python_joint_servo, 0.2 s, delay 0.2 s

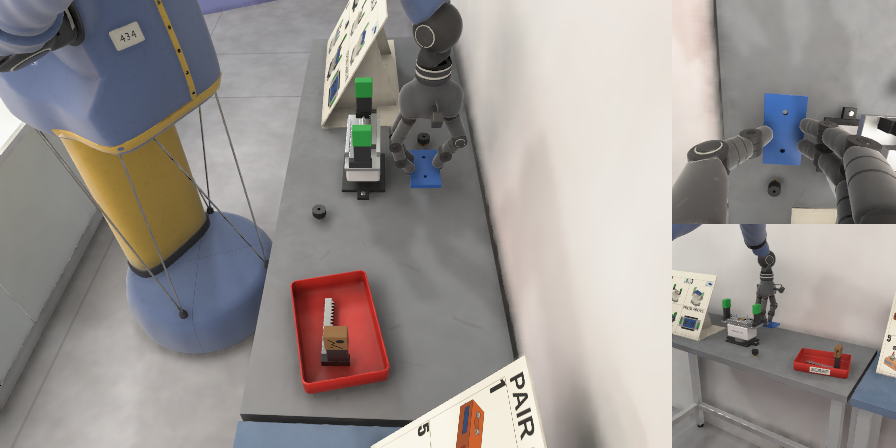R joints 122 6 -124 91 -60 31 -37, 798 80 81, 0 0 -100, -86 -51 0, 34, tips 0 -26 177, 15 30 179, -15 30 179. Torso joints 565. Camera 1113 -632 719, -42 55 -73, 83 56 -5
arm.servo_j([2.122, 0.100, -2.163, 1.582, -1.039, 0.533, -0.649])
arm.gripper.move(0.034)
arm.move_thumb(0.000, -0.026, 0.177)
arm.move_index(0.015, 0.030, 0.179)
arm.move_middle(-0.015, 0.030, 0.179)
torso.move(0.565)

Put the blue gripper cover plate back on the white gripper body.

arm.servo_j([2.234, 0.152, -2.072, 1.750, -1.079, 0.574, -0.538])
arm.gripper.move(0.019)
arm.move_thumb(0.000, -0.010, 0.171)
arm.move_index(0.015, 0.017, 0.175)
arm.move_middle(-0.015, 0.015, 0.175)
